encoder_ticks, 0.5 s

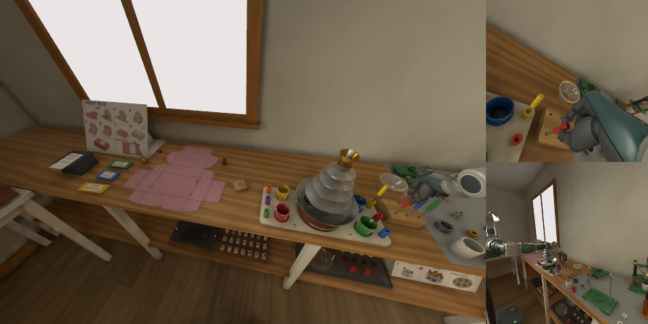R joints 80 73 -85 80 72 -51 26, 606 -476 137, 0 0 -100, 97 -22 0, 2, tips 15 32 124, 16 55 125, 7 44 69, -10 40 61, -21 39 55. Torso joints 678. Base. Camera 135 14 607, 73 18 -66, 23 -97 0
2963,2875,1084,2957,2872,1463,2345,2,15,32,124,16,55,125,7,44,69,-10,40,61,-21,39,55,678,0,0,2048

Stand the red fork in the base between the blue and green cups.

3015,2893,1121,3036,2857,1360,2383,0,16,36,123,17,50,124,7,44,66,-10,42,58,-21,40,53,678,0,0,2048
